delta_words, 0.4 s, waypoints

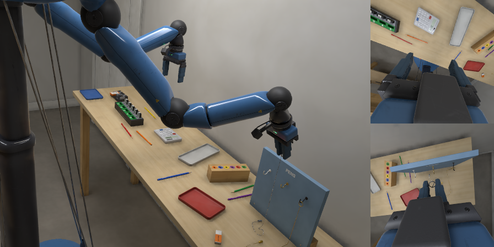R 403 572 1061, 34 91 22, 52 1 -85, 18. L 9 547 1646, 0 100 0, 71 0 -70, 94. Base. Camera 912, 5 43 90, 99 -12 0

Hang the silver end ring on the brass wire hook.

R right 8 down 31 near 2 tipnear 2 tipleft 3 close 4 L right 0 B500500500
